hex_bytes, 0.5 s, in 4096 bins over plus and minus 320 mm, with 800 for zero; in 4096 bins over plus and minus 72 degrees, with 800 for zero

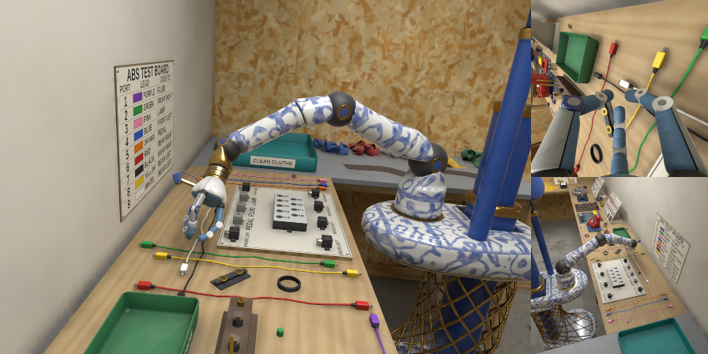R -137 437 853, -21 68 -71, 20 74 64, 20, tips 0 -18 147, 15 9 147, -16 9 146. Base. Camera 516, 2 31 95, 100 -8 0

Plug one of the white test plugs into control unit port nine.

80585C88F800800800DAC800800800800800800800800800800800800
